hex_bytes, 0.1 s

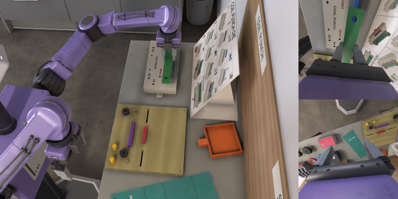R -250 794 389, 1 100 1, 23 -1 97, 94. L 26 1013 958, 0 100 -1, 99 0 -13, 32. Base. Camera 1148, -5 81 59, 100 6 0

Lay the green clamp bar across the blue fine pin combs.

8008008008008008000008D680D8218087FE7F8FFF800800800
